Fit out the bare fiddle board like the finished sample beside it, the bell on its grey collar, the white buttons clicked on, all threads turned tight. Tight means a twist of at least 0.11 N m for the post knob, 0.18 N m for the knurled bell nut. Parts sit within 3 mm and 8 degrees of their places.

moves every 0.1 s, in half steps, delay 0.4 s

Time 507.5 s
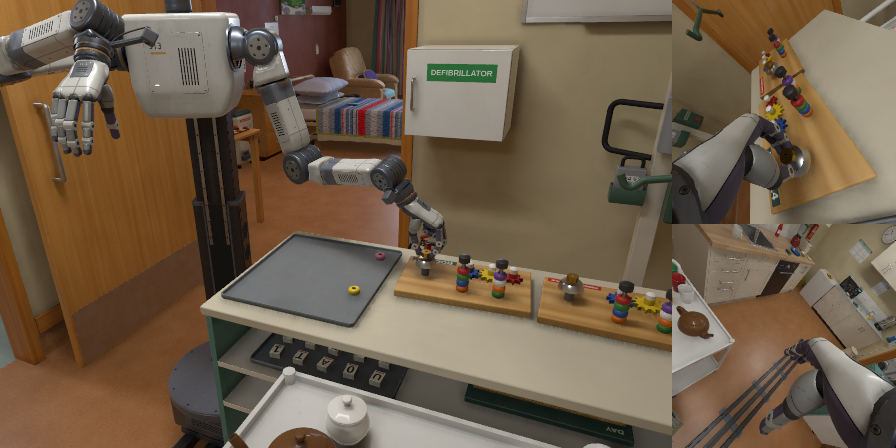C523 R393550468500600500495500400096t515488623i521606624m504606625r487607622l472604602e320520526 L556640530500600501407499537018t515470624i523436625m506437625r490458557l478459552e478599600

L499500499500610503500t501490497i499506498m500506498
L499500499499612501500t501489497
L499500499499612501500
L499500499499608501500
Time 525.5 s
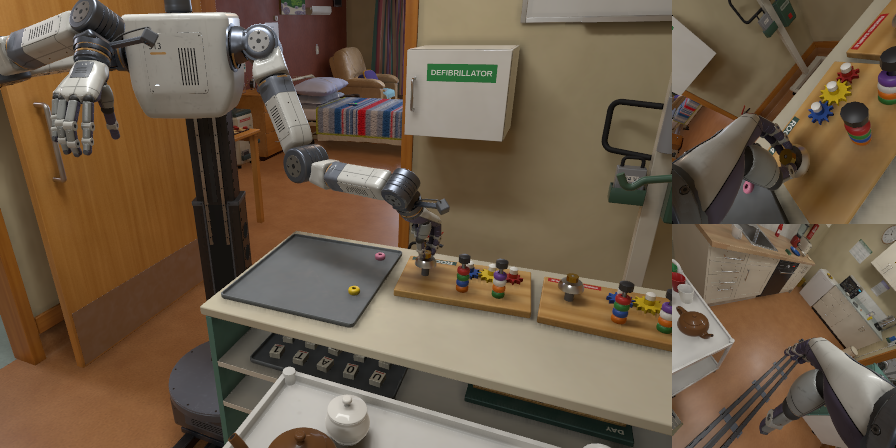C523 R393550467500600500495500400096t515488623i521606624m504606625r487607622l472604602e320520526 L556640529500600500426500433019t515470624i523436625m506436625r490460561l479460555e480591570

L501500501497610500500t500490497i499505499m500505498e554482618
L501502501500610500500t500489497m500506498r499499498l500499499
L501502501500610500500l500499499
L501502501499608501500
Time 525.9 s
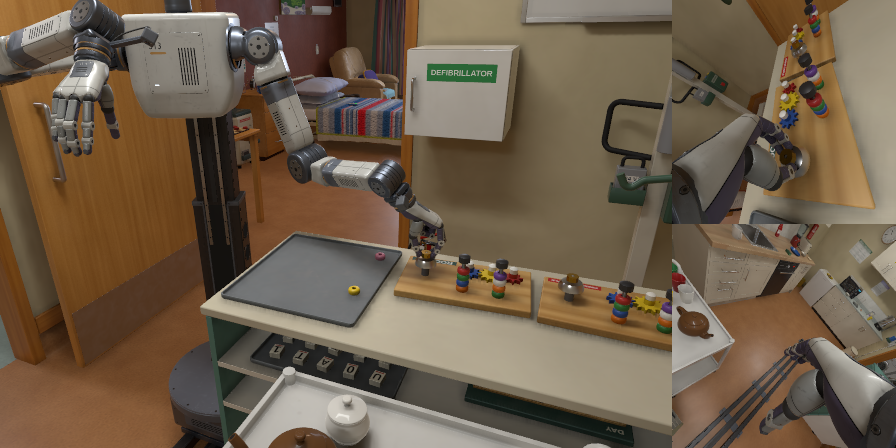C523 R393550468500600500495500400096t515488623i521606624m504606625r487607622l472604602e320520526 L556640529499600500400499503019t515470624i524437625m506436625r490459558l479460553e480598593

L501502501497604503500r500498499
L501502501499598501500e586428519
L501502501499596501500
L501502501499596501500
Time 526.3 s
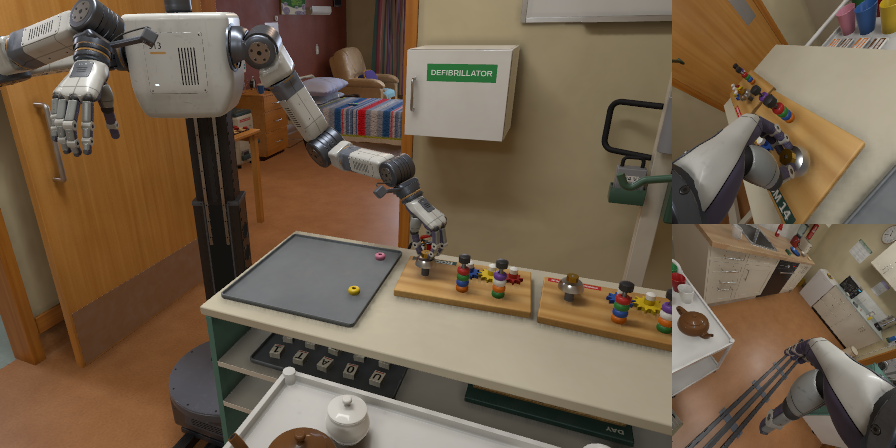C523 R393550468500600500495500400096t515488623i521606624m504606625r487607622l472604602e320520526 L556640530501600501431500572018t515470624i524437625m506437625r490458556l478458551e493592615

L503502500500598503500
L501502499501606501500
L501502499500604500500
L501502499499598501500
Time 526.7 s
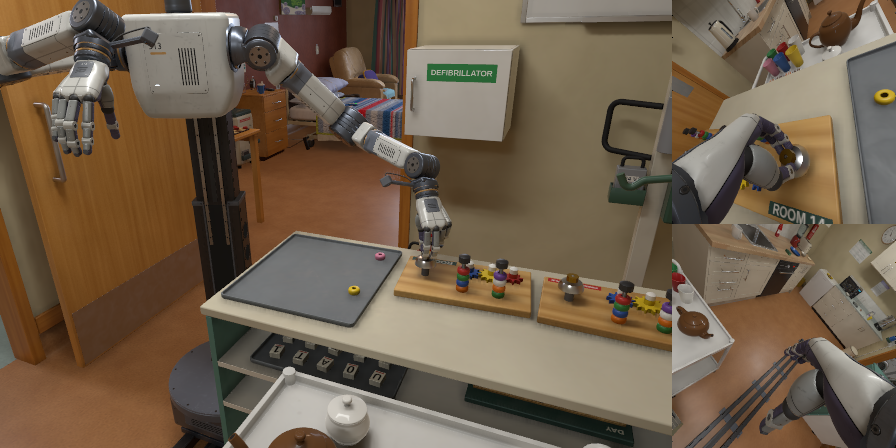C523 R393550468500600500495500400096t515488623i521606624m504606625r487607622l472604602e320520526 L556640530500600500493500600018t515470624i524437625m506437625r490457556l478458551e511577620

L501502499499582501500
L501502499500552500500
hold
L500502500
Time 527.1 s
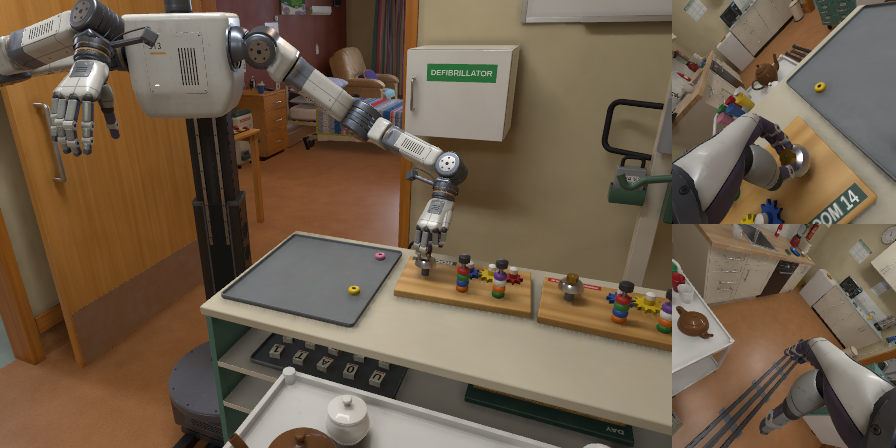C523 R393550468500600500495500400096t515488623i521606624m504606625r487607622l472604602e320520526 L557640530500600500560500580018t515470624i524437625m506437625r490457556l478458551e519570604

hold
Lt499491498i499504499m500504499
L500502500500496500500t499496499i500502499m500502499
L500500500500490500500t500501500i500499500m500500499
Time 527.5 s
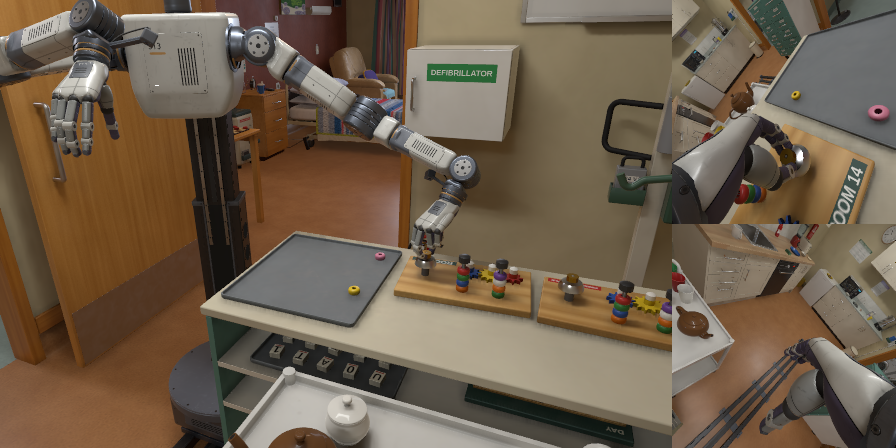C523 R393550467500600500495500400096t515488623i521606624m504606625r487607622l472604602e320520526 L557640530500600500582500558018t516470624i524437625m506437625r490457556l478458551e521565589

L500502500500468500500t500502500i500498500m500498500
L500504500500436500500t500503500i500497500m500497500
L499502501500410500500
L500498503500398500500
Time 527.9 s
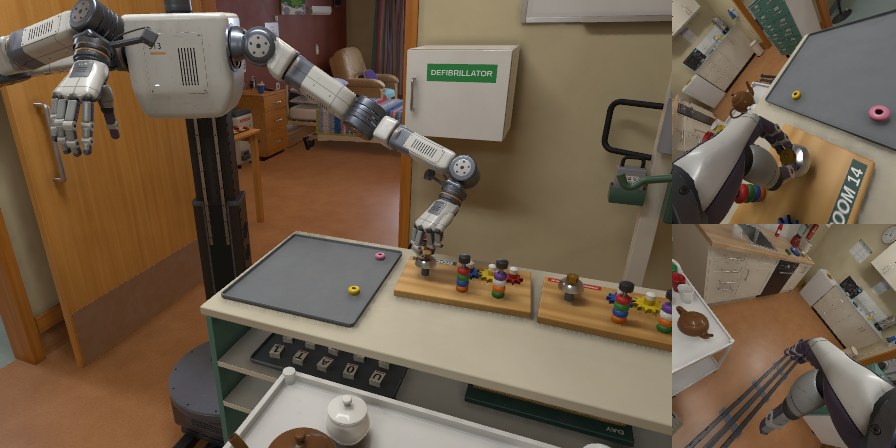C523 R393550468500600500495500400096t515488623i521606624m504606625r487607622l472604602e320520526 L557640530500600500580500560019t516471624i524436625m506437625r490457556l478458551e521566589

L499498501500398500500t500499500e465530599
L499500499500402500500e450542571
L499500499499406499500t500499500i500499500m500498500r500502504l500501503e442548547
L500500497499406499500t500501500l500502504
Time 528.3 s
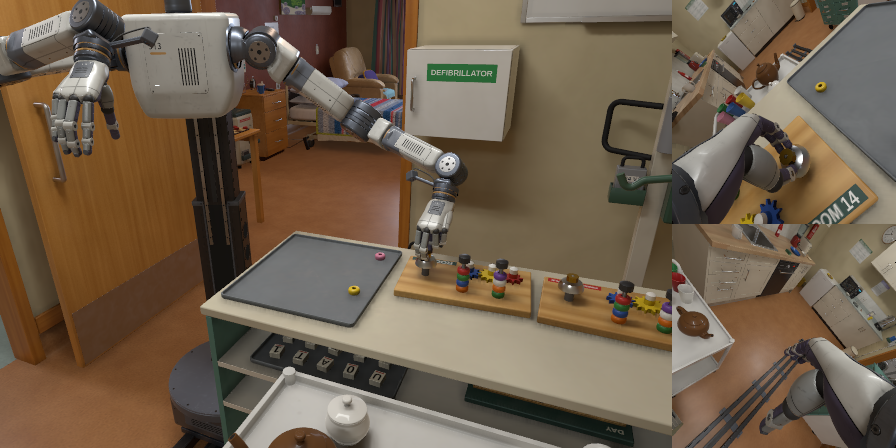C523 R393550468500600500495500400096t515488623i521606624m504606625r487607622l472604602e320520526 L557640530500600501545500589025t516474624i524434625m506434625r490457556l478458551e519570604

L499500499500408500500m500499500r500501503l500501502e435556505
L497500497500404500500r500501505l501502503
L499502499500398500500l501502503
L498502496501394499500r500501505
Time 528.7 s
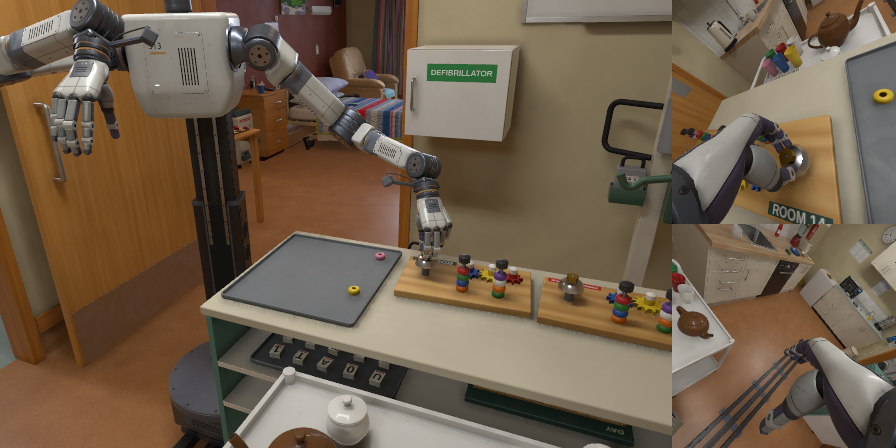C523 R393550468500600500495500400096t515488623i521606624m504606625r487607622l472604602e320520526 L557640530500600500478500598025t516473624i524433625m506433625r490458558l478459552e510578620

L498502496503392500500r500500502
L498500496503394500500r500500502l501500502
L498502496501394501500r500500502
L498502496501394501500
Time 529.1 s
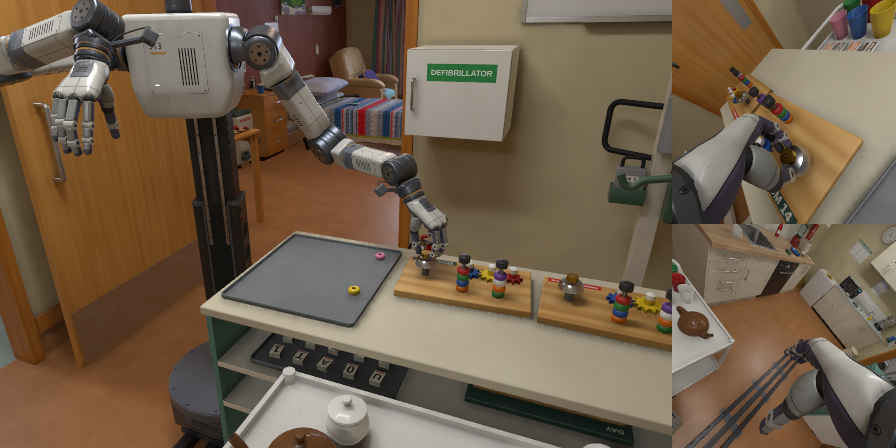C523 R393550468500600500495500400096t515488623i521606624m504606625r487607622l472604602e320520526 L557640530500600499421500561027t516474624i524432625m506432625r490460563l479462556e495590617

L498502496504394501500l500499501
L500500497504394501500e504466381
L498500496501396501500
L497500497503426500500
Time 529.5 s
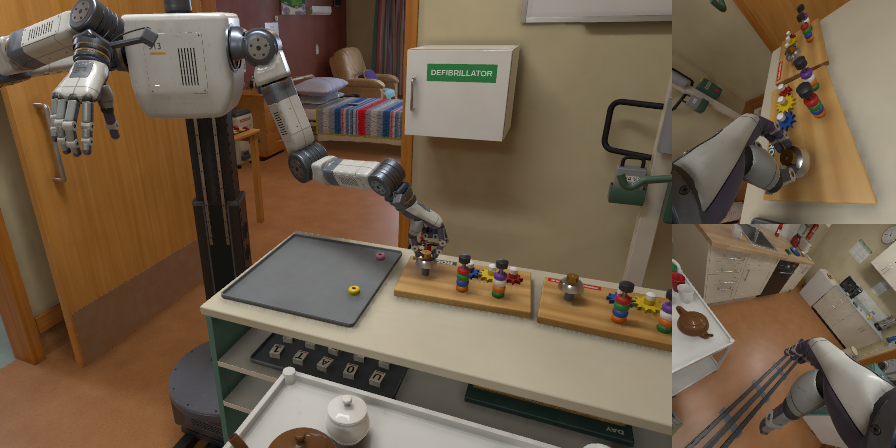C523 R393550468500600500495500400096t515488623i521606624m504606625r487607622l472604602e320520526 L557640530500600499400500491027t516474624i524432625m506432625r490460566l479462559e480598596

L497500497503466503500t499500500
hold
hold
L500498500500500500500
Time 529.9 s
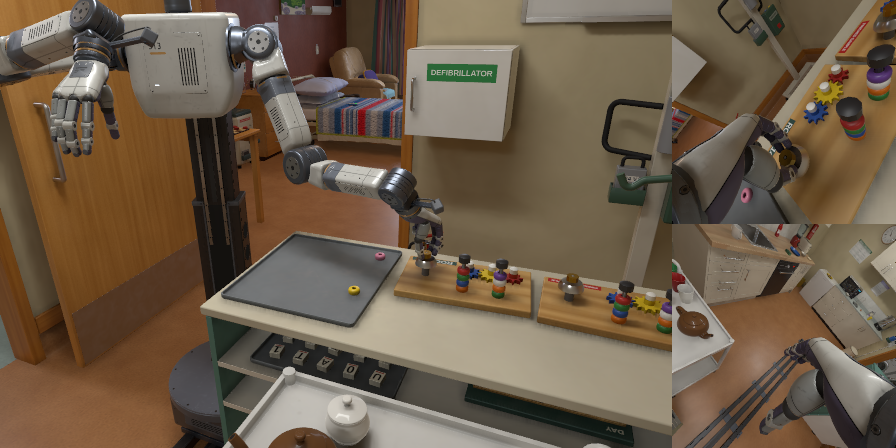C523 R393550467500600500495500400096t515488623i521606624m504606625r487607622l472604602e320520526 L557640529501600499431499428027t516474624i524432625m506432625r490460566l479461559e479593573

hold
Lt500496500i500504500m500505500
hold
Li500504500m500505500
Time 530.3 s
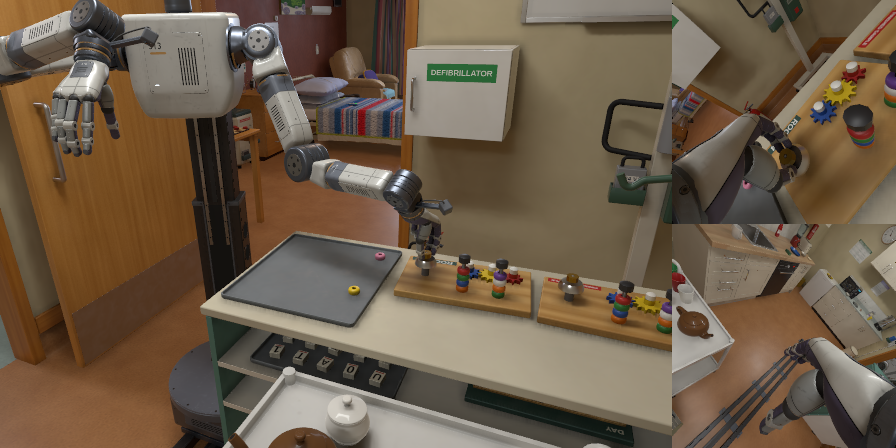C523 R393550468500600500495500400096t515488623i521606624m504606625r487607622l472604602e320520526 L556640529499600500436500423027t515474624i524432625m506432625r490460566l479461559e480590568

Lt500497500i500504500m500499500
Lt500499500i499500500m500501499
Lt501495498i499502499m500504498r500500499l500500499
Lt501492498i499503499m500506498r500500497l500500497
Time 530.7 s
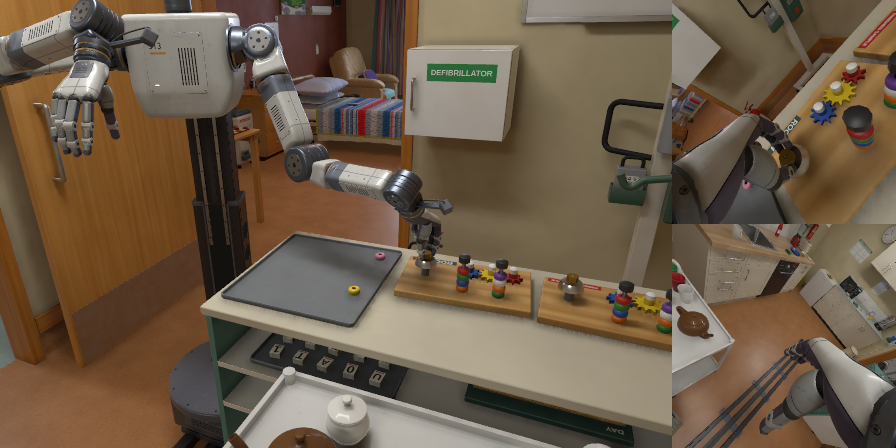C523 R393550467500600500495500400096t515488623i521606624m504606625r487607622l472604602e320520526 L557640529500600500436500423021t515471624i524436625m506435626r490460566l479461559e481590568

Ll501500497
Lr500500497
L499500501500502500500r500500497l501499498
L497500503500518500500r500500497l500500498
L497500503500556500500r500500497l500500498
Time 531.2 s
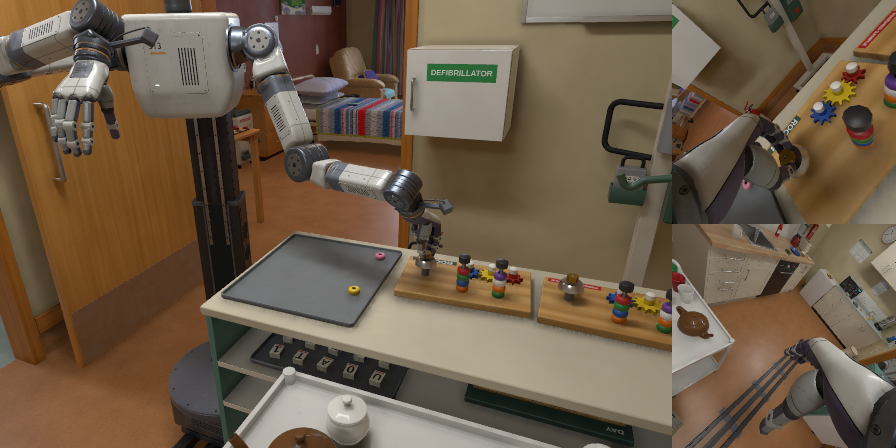C523 R393550468500600500495500400096t515488623i521606624m504606625r487607622l472604602e320520526 L557640529500600500436500423019t515470624i524437625m507435625r490460564l479461557e481590568

L499502504500590500500t499494498r500500497l500500498
L499500504500604500500
L499500504500606500500t498491498i499504499r500499497l500499498e512522623
L500500503497608500500t498490497i499505498m499505498
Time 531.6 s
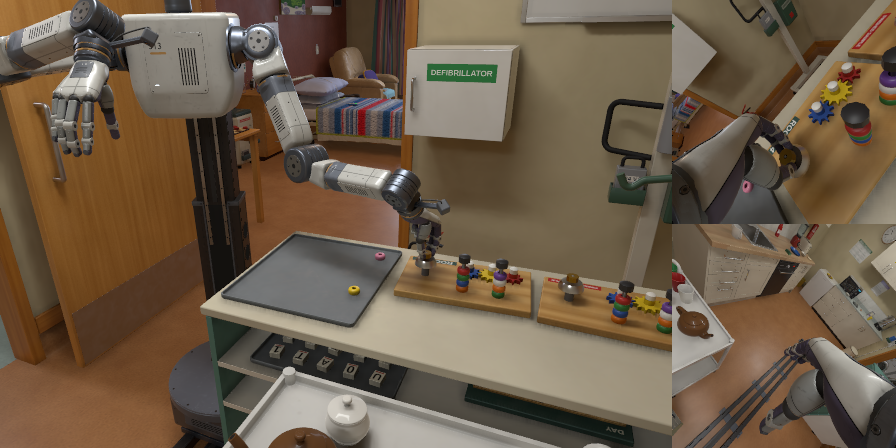C523 R393550467500600500495500400096t515488623i521606624m504606625r487607622l472604602e320520526 L556640529500600500430500429018t516470624i524437625m507436625r490460561l479461555e480591569

L500500503497610500500t498490497m499506498
L500500503499608501500r499499499l500499499
L500500503500606500500
L502500504499606501500t497491497l500499499
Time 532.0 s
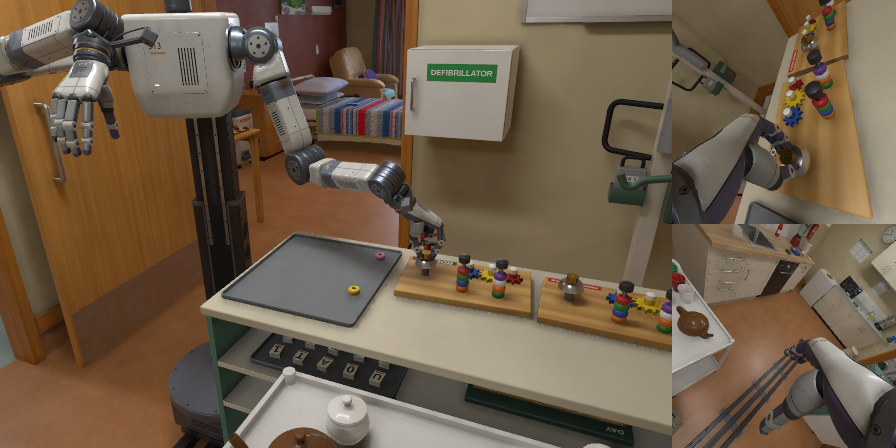C523 R393550467500600500495500400096t515488623i521606624m504606625r487607622l472604602e320520526 L556640529500600501400500493018t517469624i523436625m507436625r490459558l479460552e479598590

L502500504499606501500r500499499
L502500504499600501500
L502500504499596501500
L503500503499594501500e564446483
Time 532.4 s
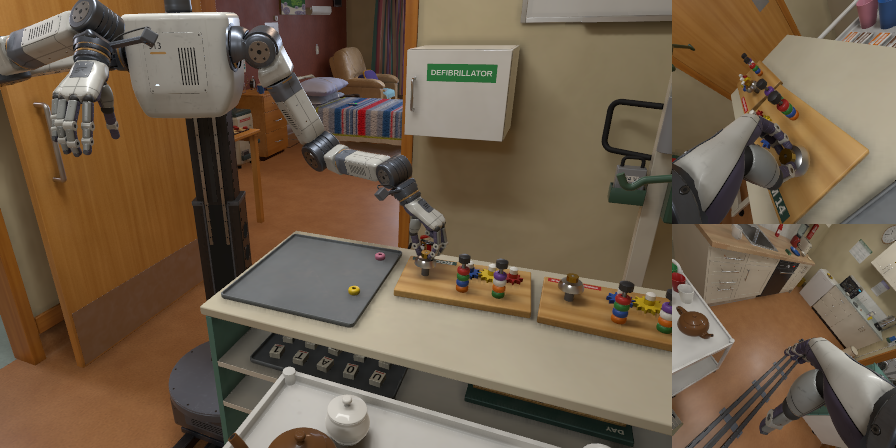C523 R393550468500600500495500400096t515488623i521606624m504606625r487607622l472604602e320520526 L556640530500600501422500563018t516469624i523436625m506436625r490458557l478459551e490594612

L503500503499592501500
L501500501499598501500
L503500500500602503500
L503500500500602503500
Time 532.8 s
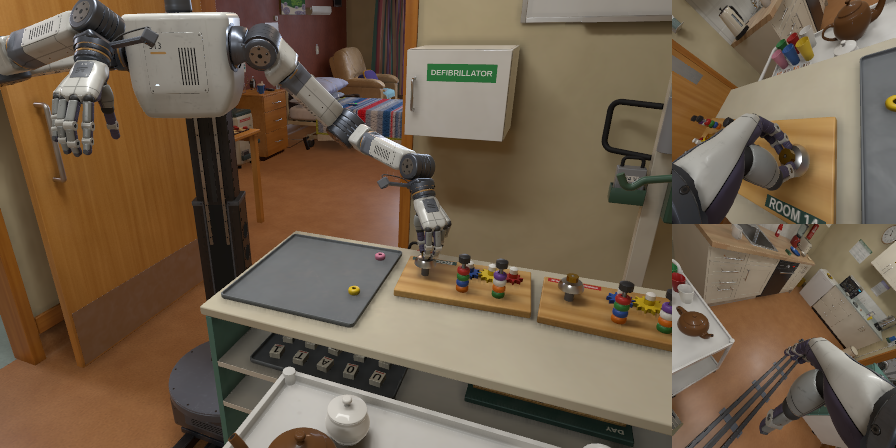C523 R393550468500600500495500400096t515488623i521606624m504606625r487607622l472604602e320520526 L556640530500600501481499598018t516469623i523436625m506436625r490458556l478458551e508579621

L503500500500596500500
L503498500500578500500
L501498501500546500500
hold
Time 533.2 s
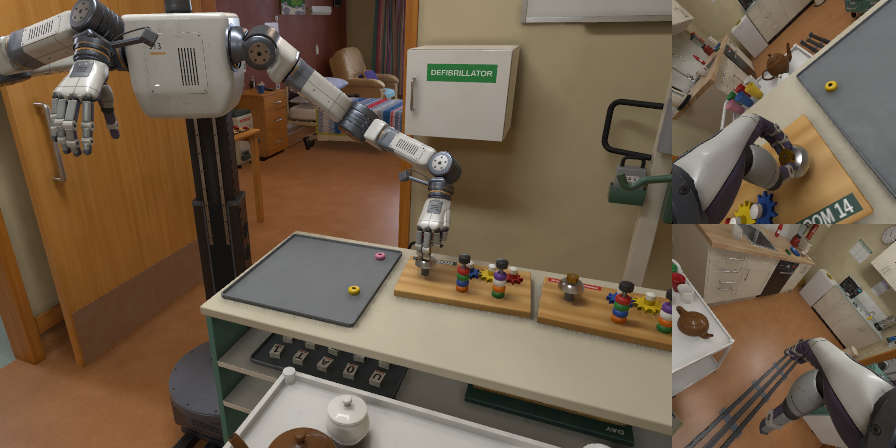C523 R393550468500600500495500400096t515488623i521606624m504606625r487607622l472604602e320520526 L556640530500600500548500588018t515469623i523437625m506436625r490458556l478458551e517572609

L500498500t497490497r500499500
hold
Lt498492498i500504499m500505498
L501498499500494500500t500497499i500502499m500502499
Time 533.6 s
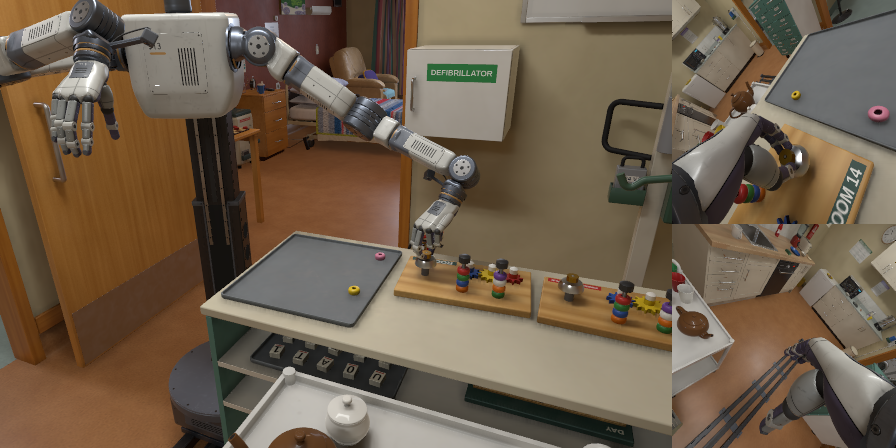C523 R393550467500600500495500400096t515488623i521606624m504606625r487607622l472604602e320520526 L557640530500600500582500558018t515469623i523437625m506436625r490458556l478458551e521566590

L501498499500488500500t501501500i500499500m500499500r500501500
L500500500500460500500t501503500i500497500m500498500
L500500500501426499500t500502500m500498500
L499500504500404500500
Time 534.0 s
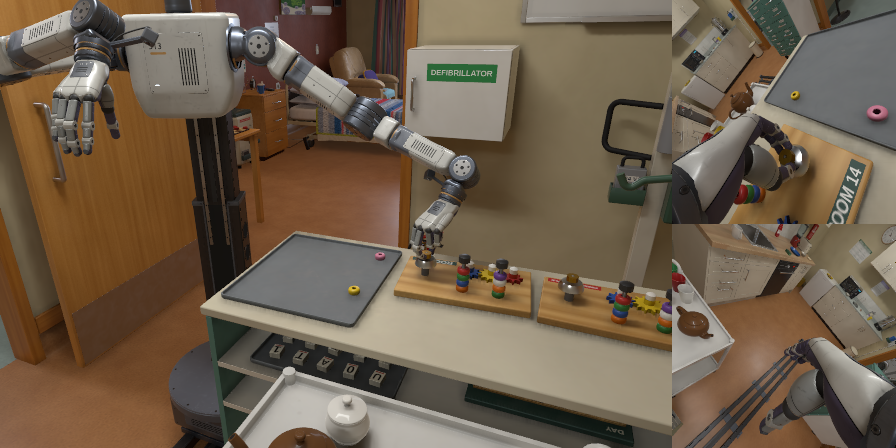C523 R393550468500600500495500400096t515488623i521606624m504606625r487607622l472604602e320520526 L557640530500600500581500558018t514470624i524437625m506436625r490457556l478458551e521566589

L500498503500396500500
L499500501500398500500m500499500r500500501l500501501e461530592
L497500497499402499500r500500502e447542566
L499500499499404499500e441550543
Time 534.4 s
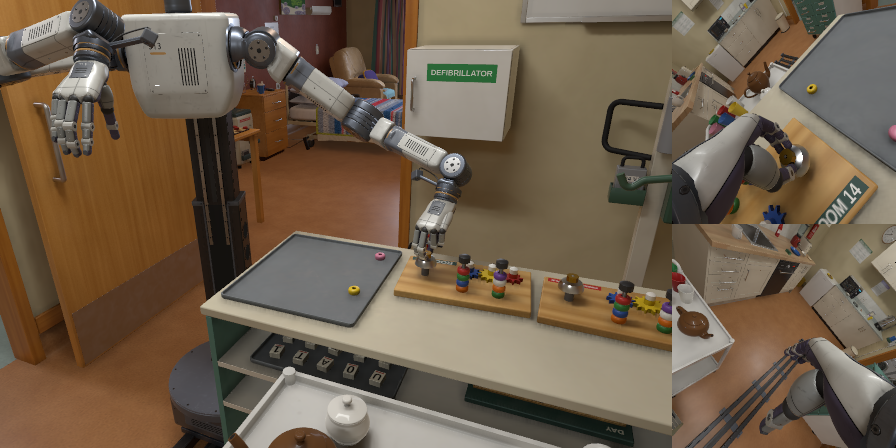C523 R393550467500600500495500400096t515488623i521606624m504606625r487607622l472604602e320520526 L557640530500600501556499583023t515472624i524434625m506434625r490458556l478458551e520569600

L499500499500406500500l500500501
L500500500500408500500i499500500e432560497
L499502499500402500500
L499502499500396500500t500501500i500499500r500500502l501501502
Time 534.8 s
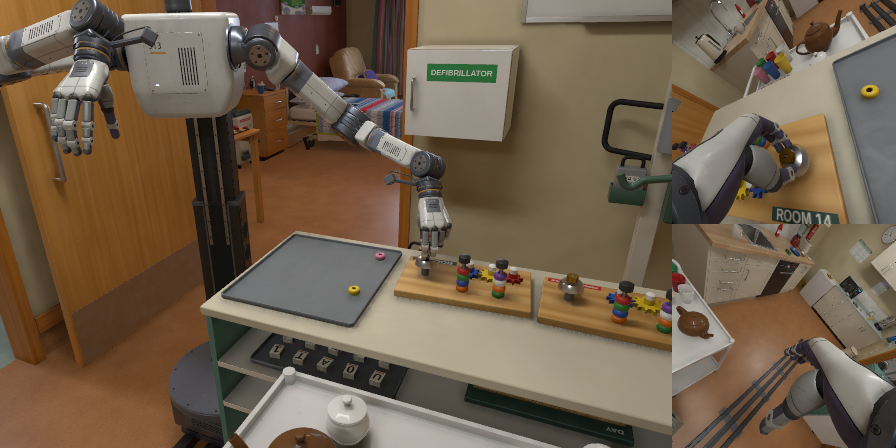C523 R393550468500600500495500400096t515488623i521606624m504606625r487607622l472604602e320520526 L556640530500600500489500599024t515472624i524434625m506432625r490458558l478459552e512576619

L500502497501394499500
L500502497503392500500
L500502497503392500500r500501502l500500502
L499502499503392500500t500501501r500502503l501501502
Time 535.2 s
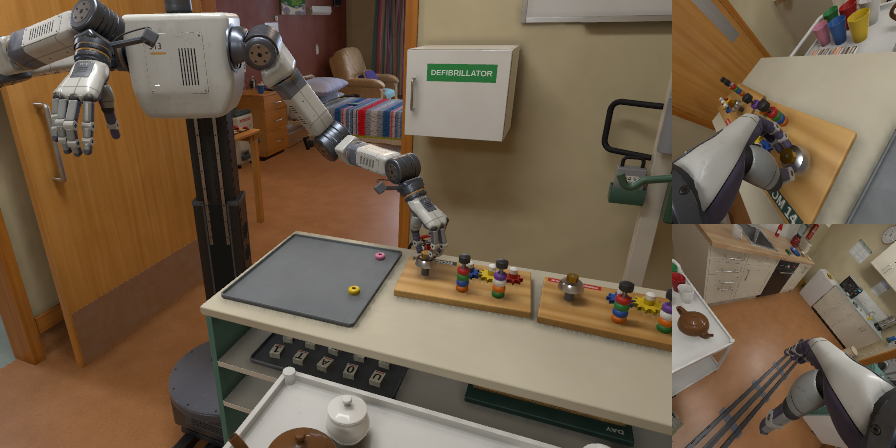C523 R393550468500600500495500400096t515488623i521606624m504606625r487607622l472604602e320520526 L556640530499600499430500571024t515472624i523433625m506432625r490458558l478459552e498588619

L499502499503394500500i500499501r500502503l501501503
L498502496503396503500r500501503e490476381
L498502496503394503500l500500502
L499500499504404501500r500500502
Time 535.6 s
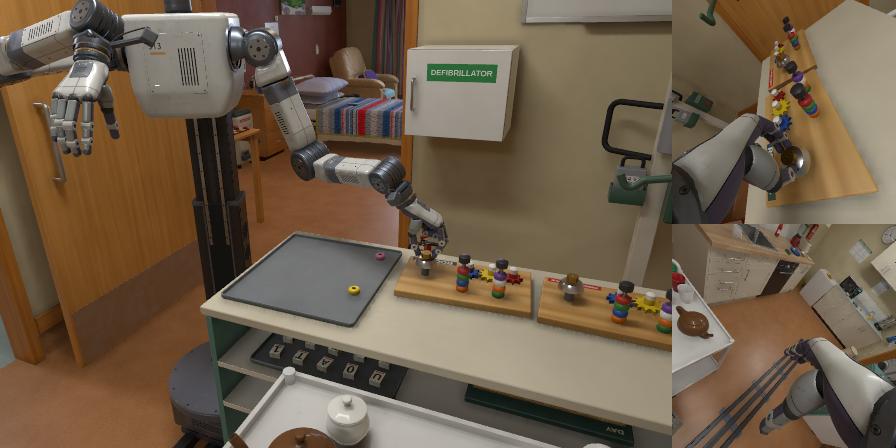C523 R393550468500600500495500400096t515488623i521606624m504606625r487607622l472604602e320520526 L557640530500600499400500504026t515473624i524433625m506432625r490459561l478460555e482598600

L497500497503440500500r500500502l500500502
L499500499501476501500
hold
hold
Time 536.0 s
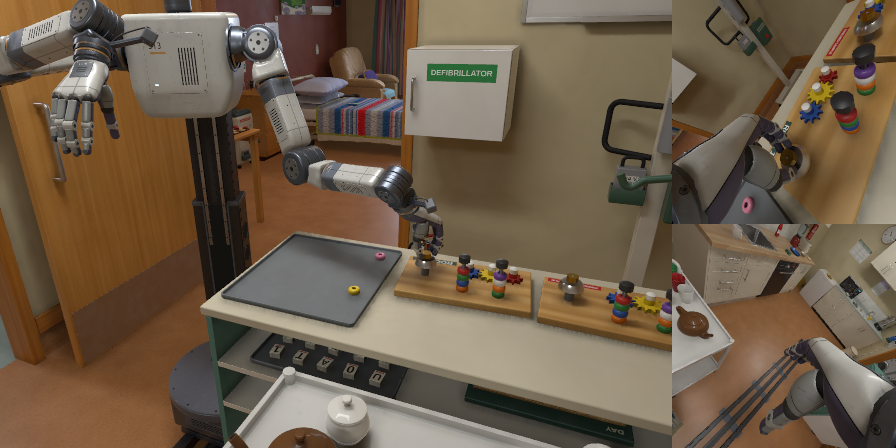C523 R393550468500600500495500400096t515488623i521606624m504606625r487607622l472604602e320519526 L556640529500600499423500436027t515474625i524432626m506432625r490460564l479461558e478595577

Lm501500500
hold
Lt500494500i500506500m500505500
L500500500m500505500
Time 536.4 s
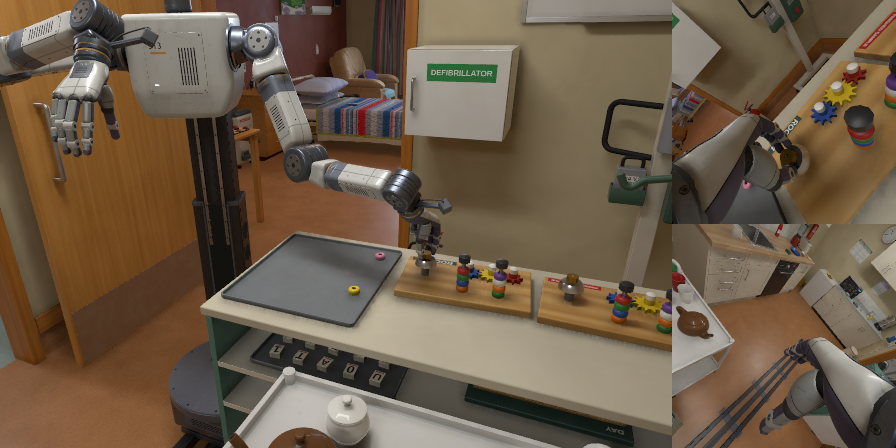C523 R393550468500600500495500400096t515488623i521606624m504606625r487607622l472604602e320520526 L556640529500600500436500423027t515474625i524432626m506432625r490460566l479461559e480590568

Lt500494500i500506500m500505500
Lt500499499i500503499m500501499
Lt501493498i499504499m500502499r500500499l500499499
Lt501488496i499506498m500504498r500500497l501500497
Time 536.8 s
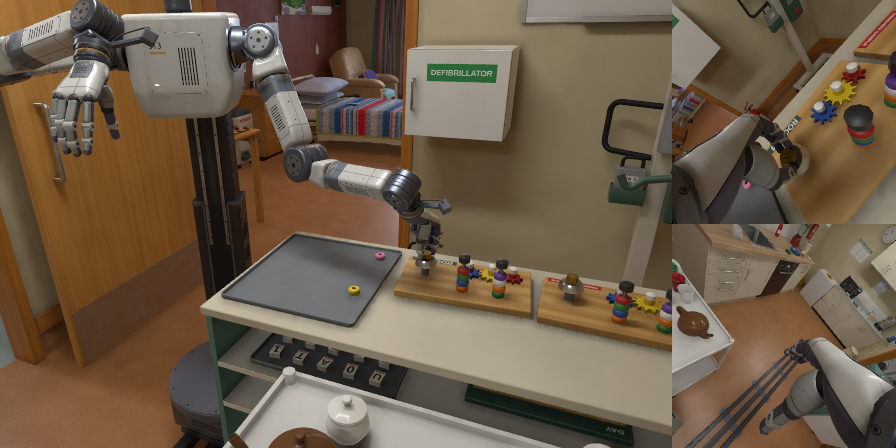C523 R393550467500600500495500400096t515488623i521606624m504606625r487607622l472604602e320520526 L556640529500600500436500423022t515472625i524434626m506434625r490460566l479461559e480590568

Lt501486496i499507498m500505498
Li499508498m500506498r500500497l501500497
L500500500500512500500r500500497l501500497
L500500500500548500500
L499500501500584500500r500500497l500500498
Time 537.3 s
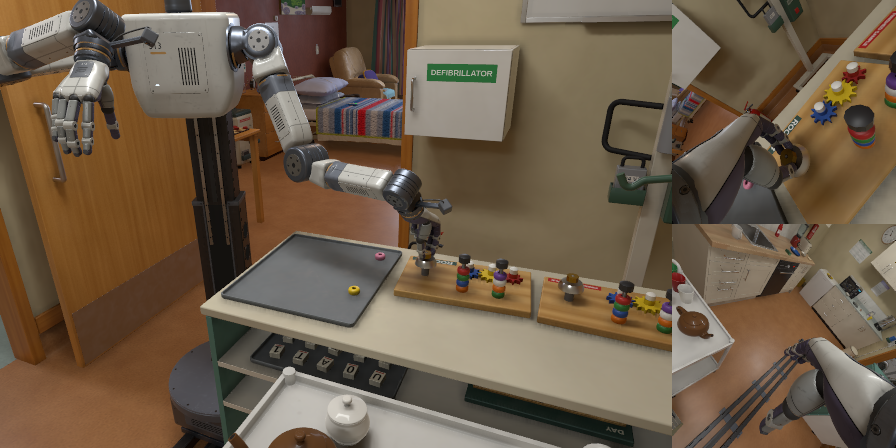C523 R393550468500600500495500400096t515488623i521606624m504606625r487607622l472604602e320520526 L556640529500600500436500423019t515470624i524436626m506436625r490460565l479461558e480590568

L500500503500604500500e494540615
L500500503500608500500r500500497l500499498
L500500503497606500500
L500500500497606500500e540494619
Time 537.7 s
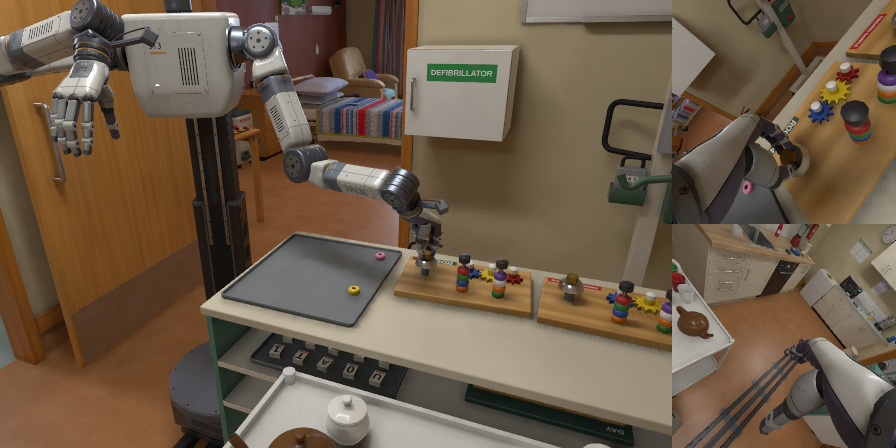C523 R393550467500600500495500400096t515488623i521606624m504606625r487607622l472604602e320520526 L556640529500600500427500432018t515469624i524436626m507437625r491460561l480461555e479592572

L500500500499608501500i498508497r499499499l500499499
L500500500499608501500
L500500503499606501500
L499500501499606501500r500499499l500499499
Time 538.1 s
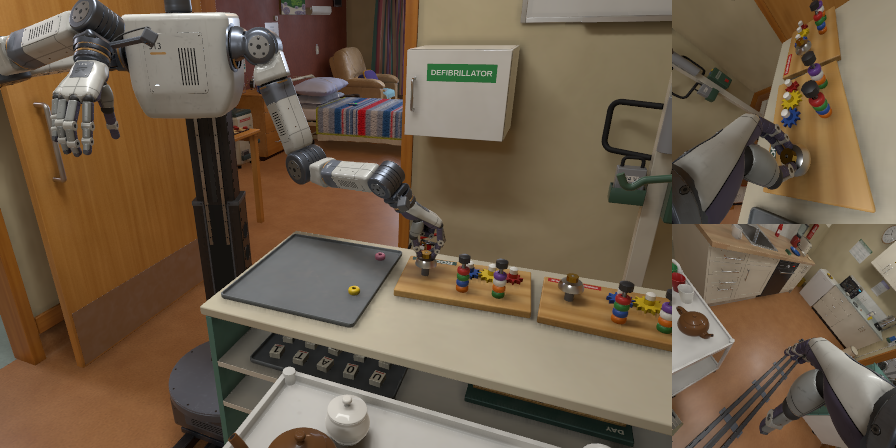C523 R393550468500600500495500400096t515488623i521606624m504606625r487607622l472604602e320520526 L556640530500600501400500499018t515469624i524436626m507437625r491460558l479460553e480598595

L499500501499600501500
L500500503499596501500e584428518
L500500503499594501500i499509498r500498499
L500500500500594503500e548462460
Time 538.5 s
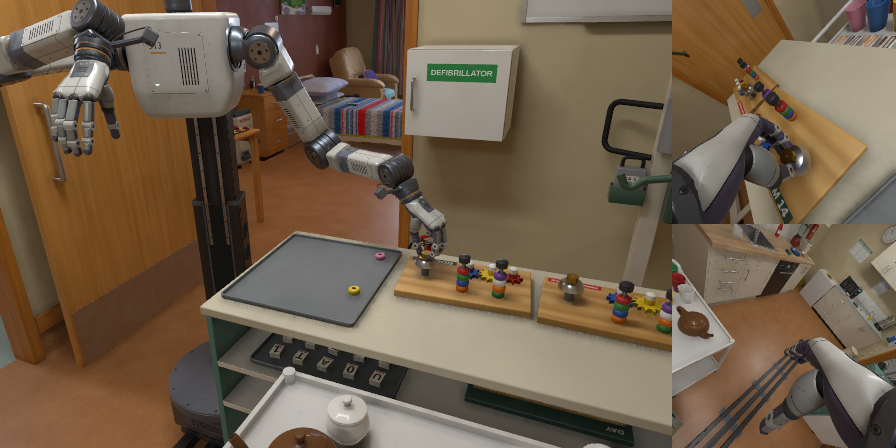C523 R393550468500600500495500400096t515488623i521606624m504606625r487607622l472604602e320520526 L556640530500600501427500568018t515469624i524436626m506437625r490460557l479459552e494591616

L500500500500596503500
L500500500500602503500
L500502500499602501500
L500502500500596500500
